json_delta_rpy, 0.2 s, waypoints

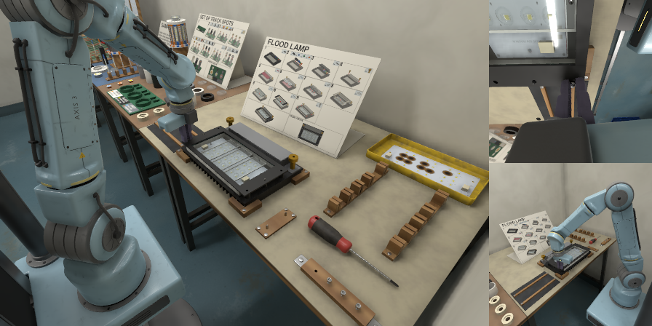R 394 187 67, 0 0 -100, -98 -20 0, 8. Base. Camera 99 -479 499, 48 63 -61, 78 -63 -3

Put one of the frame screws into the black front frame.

{"arm": {"position": {"x": 0.2, "y": -0.3, "z": -0.6}, "rotation": {"roll": 0.0, "pitch": 0.1, "yaw": 0.1}, "grip": 0.21}, "base": {"forward": 0.0, "left": 0.6, "turn_left": 0.0}}
